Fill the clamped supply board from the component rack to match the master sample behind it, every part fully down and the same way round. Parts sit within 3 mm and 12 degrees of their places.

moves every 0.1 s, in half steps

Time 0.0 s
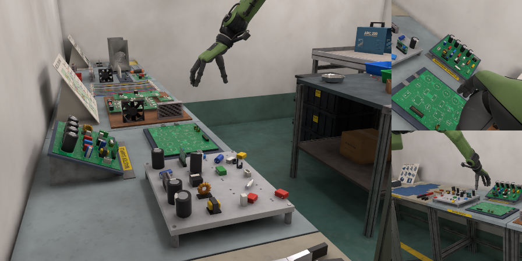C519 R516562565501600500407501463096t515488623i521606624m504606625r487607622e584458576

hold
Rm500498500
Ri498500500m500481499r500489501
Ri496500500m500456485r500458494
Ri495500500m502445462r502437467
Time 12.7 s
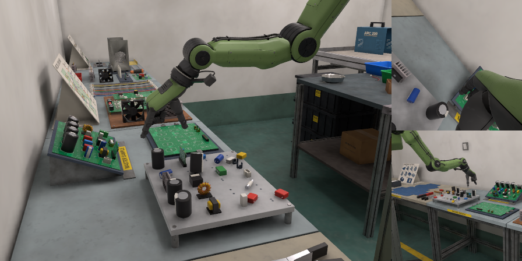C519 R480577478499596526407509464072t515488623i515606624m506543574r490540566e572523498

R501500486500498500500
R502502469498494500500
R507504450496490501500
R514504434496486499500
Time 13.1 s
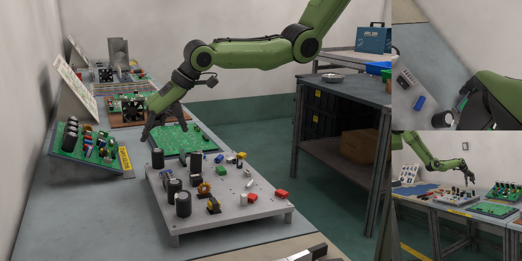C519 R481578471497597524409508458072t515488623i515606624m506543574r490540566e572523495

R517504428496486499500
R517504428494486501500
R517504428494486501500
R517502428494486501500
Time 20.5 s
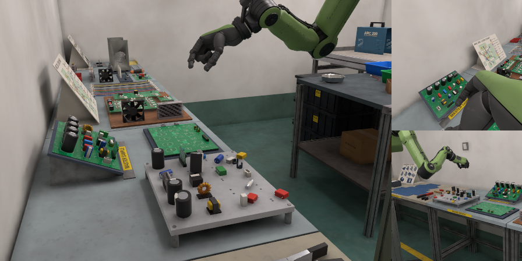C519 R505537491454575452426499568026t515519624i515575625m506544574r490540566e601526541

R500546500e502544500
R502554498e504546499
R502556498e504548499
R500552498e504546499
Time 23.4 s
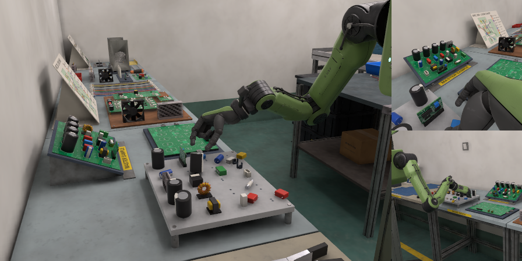C519 R505593491454575452426499568026t515519624i515575625m506544574r490540566e601582541

R500510498500500498500
R500512498502500498500
R500512500
R498512500
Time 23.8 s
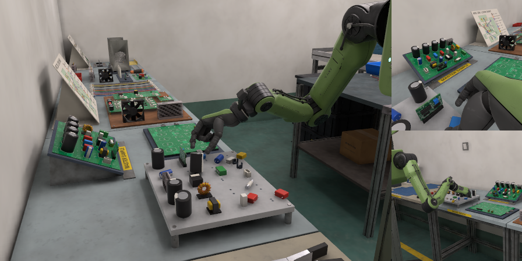C519 R505595491456576452426500567026t515519624i515575625m506544574r490540566e601583540

R498512500502500498500
R500512500
R500512500
R500514500
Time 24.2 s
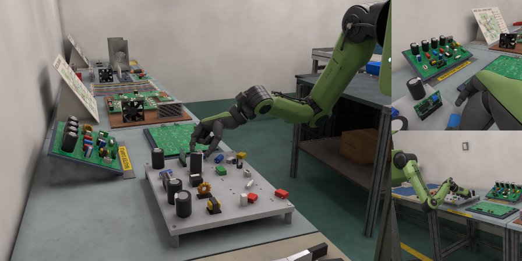C519 R504598491457576452426500567026t515519624i515575625m506544574r490540566e602584539

R502514500500500498500
R502512500
R500512500502498500500
R500512500502498500500
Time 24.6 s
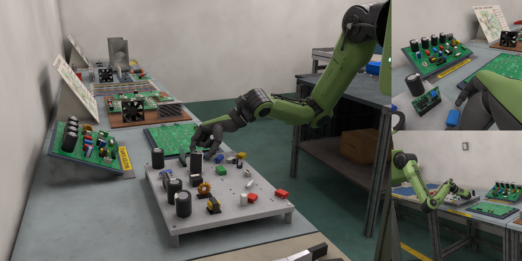C519 R504600491458577452425500566026t516519624i515575625m506544574r490540566e603584539

R500510500
R500500500500500500500
Rt497498500
hold
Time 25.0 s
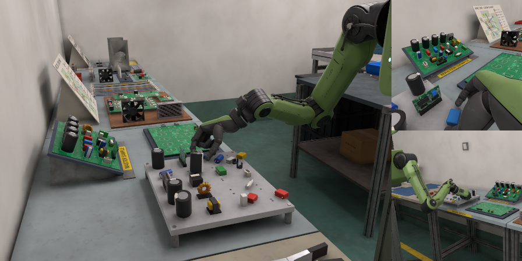C519 R505600491458577452425501566025t516519624i515575625m506544574r490540566e603584539

Rt497498500
hold
hold
R501500504
R503500504t497498500
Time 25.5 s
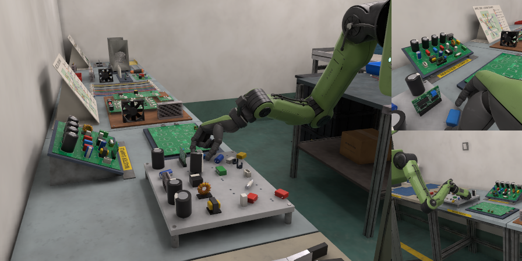C519 R505600491458577452425501566026t516518624i515575625m506544574r490540566e603584539

hold
R502500502
hold
Rt497499500
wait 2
Rt499505500i500496500
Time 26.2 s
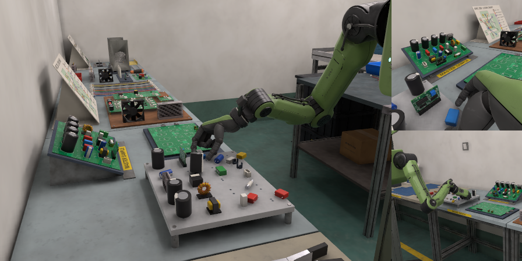C519 R505600492458577452425501566026t516518624i515575625m506544574r490540566e603584540

hold
Ri500496500
Rt499505500i500496500
Ri500496500
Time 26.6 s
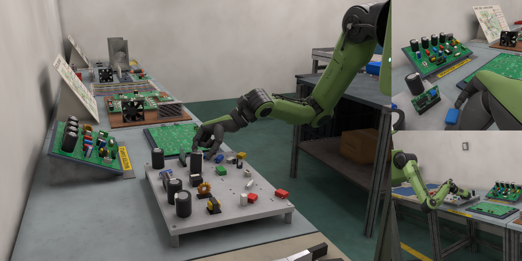C519 R505600492458577452425501566020t516522625i515571625m506544574r490540566e603584540

Rt499505500i500496500
Rt499505500i500496500
Rt499505499i500496500
Rt499506499i500496500
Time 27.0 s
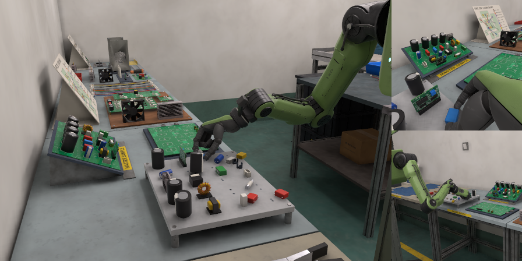C519 R505600491458577452425501566014t516526625i515566625m506544574r490540566e603584540

Rt499502499i499500500
Rt500508498i501493498m500500499r500500499
Rt501514496i502487496m500500497r500500497
Rt500509498i501491498
Ri501492498m500500497r500500497
